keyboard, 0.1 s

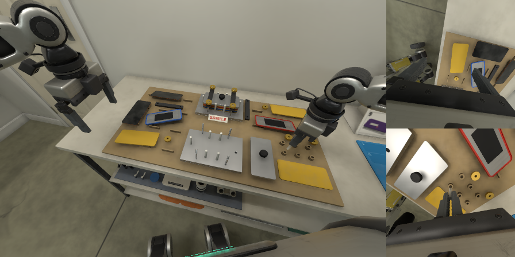R 330 386 271, 1 100 0, 68 0 73, 7. L -263 284 298, -1 100 0, 23 0 97, 110. Base. Head -10 50. Camera 476, 0 77 64, 100 0 0

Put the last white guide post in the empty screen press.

R> a11 r17 s1 x7
